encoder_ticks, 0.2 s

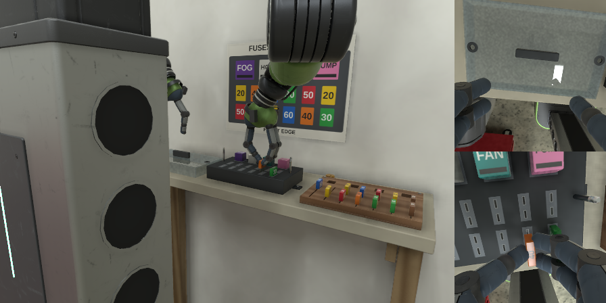R joints -26 -3 92 31 -74 113, 407 -11 929, 0 -9 -100, -3 -100 9, 2, tips 0 -9 144, 12 10 147, -12 10 147. L joints 27 -4 103 38 -112 72, 405 312 986, 4 1 -100, -1 -100 -1, 80, tips 0 49 145, 12 -48 147, -12 -48 147. Torso joints 834. Base. Camera -296 -344 1118, 83 52 -22, 54 -84 1
1749,2016,3096,2405,1206,3335,2,0,-9,144,12,10,147,-12,10,147,2352,1997,3216,2485,776,2867,80,0,49,145,12,-48,147,-12,-48,147,834,0,0,2048

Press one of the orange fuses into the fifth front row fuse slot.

1744,2022,3090,2394,1201,3337,0,0,20,125,12,-17,132,-12,-16,133,2352,1998,3215,2485,776,2867,81,0,49,146,12,-48,147,-12,-48,147,834,0,0,2048
